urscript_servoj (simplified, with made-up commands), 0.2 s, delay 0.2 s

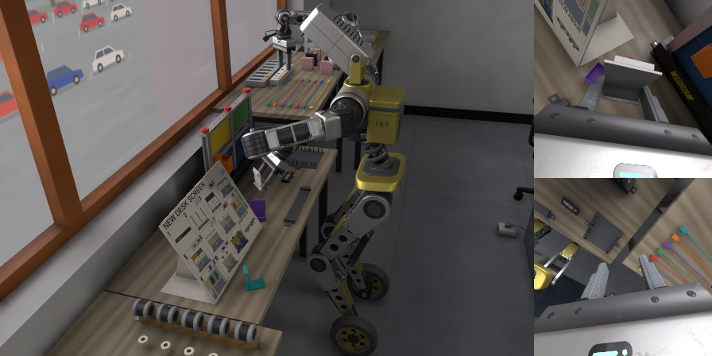R joints 148 49 -130 92 -56 98 160, 419 -300 423, 0 0 -100, 79 -62 0, 51. L joints 84 40 -116 136 -139 105 -32, 354 215 127, 47 42 -77, 71 -70 6, 57. Torso joints 379. Base. Camera -246 1697 1055, 31 -81 -50, -94 -34 -4
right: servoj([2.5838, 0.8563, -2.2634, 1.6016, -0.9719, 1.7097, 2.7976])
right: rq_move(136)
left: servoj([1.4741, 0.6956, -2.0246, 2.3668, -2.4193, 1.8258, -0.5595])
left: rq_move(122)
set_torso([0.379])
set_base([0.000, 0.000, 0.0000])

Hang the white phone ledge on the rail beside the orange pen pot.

left: servoj([1.5486, 0.4931, -2.0038, 2.1966, -2.4465, 1.6523, -0.8728])
left: rq_move(133)
